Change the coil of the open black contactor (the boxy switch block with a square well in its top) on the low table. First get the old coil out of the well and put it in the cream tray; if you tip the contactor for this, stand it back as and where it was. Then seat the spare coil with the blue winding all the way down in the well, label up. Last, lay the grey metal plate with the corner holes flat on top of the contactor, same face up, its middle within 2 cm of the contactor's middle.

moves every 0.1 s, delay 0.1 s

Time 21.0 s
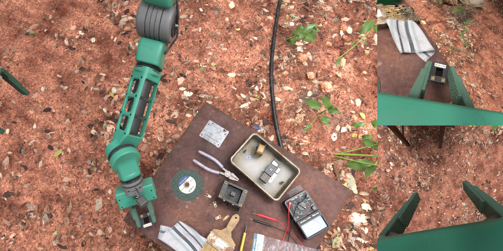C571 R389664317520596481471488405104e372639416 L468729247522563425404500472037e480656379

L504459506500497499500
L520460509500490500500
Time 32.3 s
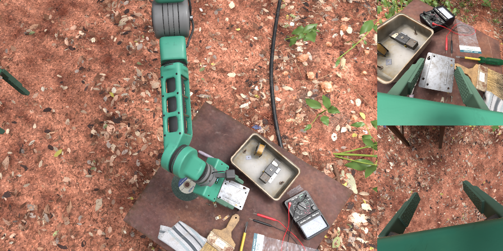C571 R389664317520596481471488405104e372639416 L537720269568567469458500409070e489655381

L500503501500500500511
L500501500
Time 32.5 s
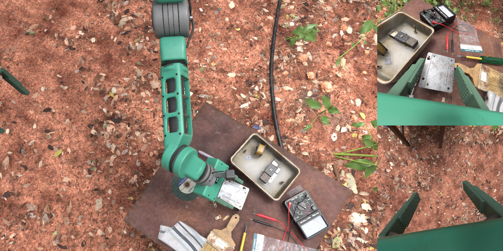C571 R389664317520596481471488405104e372639416 L537721269568567469458500409070e489655380

hold
hold
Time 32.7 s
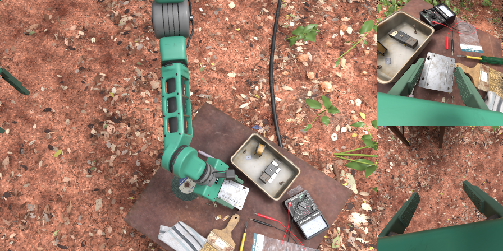C571 R389664317520596481471488405104e372639416 L537721269568567469458500409070e489655380

hold
hold
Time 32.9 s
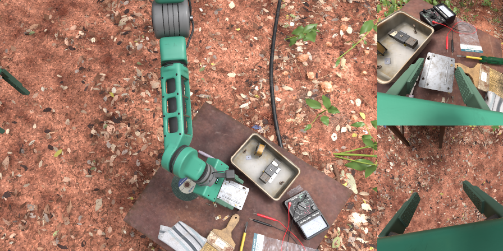C571 R389664317520596481471488405104e372639416 L537721269568567469458500409076e489655380

hold
hold
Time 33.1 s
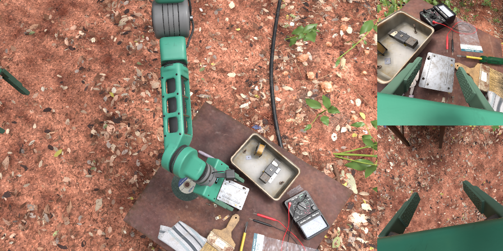C571 R389664317520596481471488405104e372639416 L537721269568567469458500409081e489655380

L498494501
L496487502500500500523
L489476505
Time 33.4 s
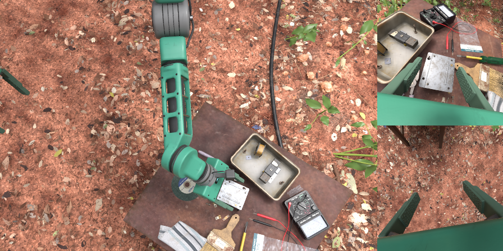C571 R389664317520596481471488405104e372639416 L537721270568567469458500409081e489655381

L481469508
L472466511
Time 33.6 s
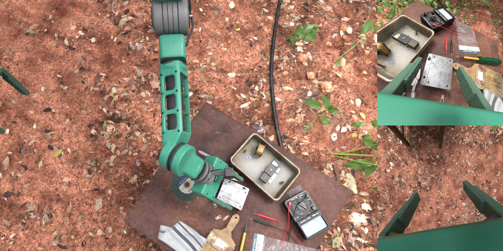C571 R389664317520596481471488405104e372639416 L535716270568567469458500409081e488655383

L469469514
L472475513
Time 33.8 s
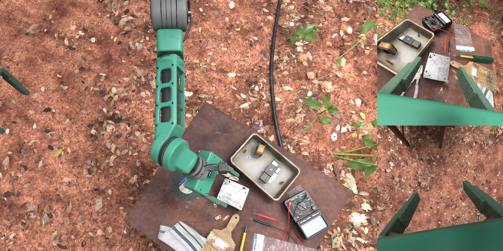C571 R389664317520596481471488405104e372639416 L530709273568567469458500409088e487655386

L479481510
L488489505
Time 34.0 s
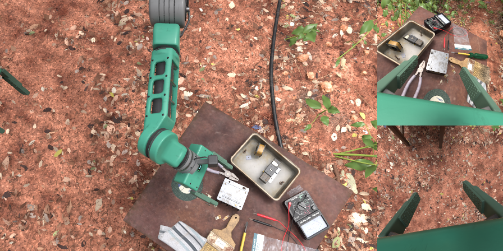C571 R389664317520596481471488405104e372639416 L523703276568567469458500409104e486655390

L495494501
hold
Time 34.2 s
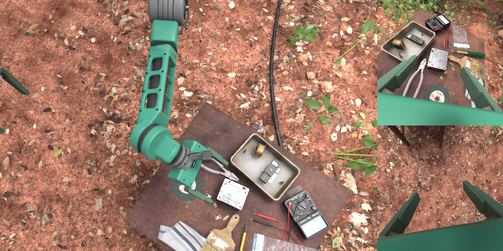C571 R389664317520596481471488405104e372639416 L520700277568567469458500409104e486655391

hold
hold
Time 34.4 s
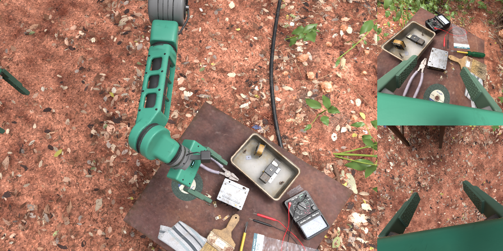C571 R389664317520596481471488405104e372639416 L520700277568567469458500409104e486655391

hold
hold
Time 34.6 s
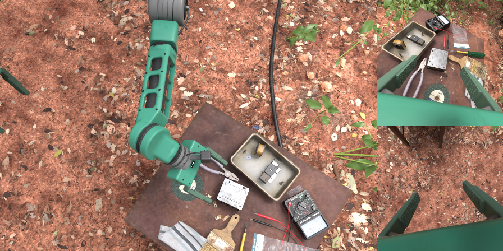C571 R389664317520596481471488405104e372639416 L520700277568567469458500409104e486655391

hold
hold
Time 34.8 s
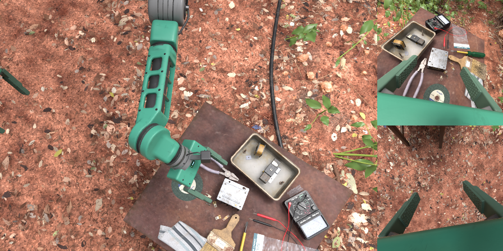C571 R389664317520596481471488405104e372639416 L520700277568567469458500409104e486655391

hold
hold
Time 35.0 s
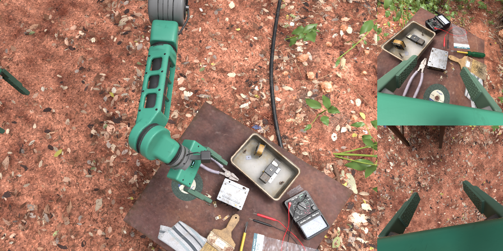C571 R389664317520596481471488405104e372639416 L520700277568567469458500409104e486655391

done
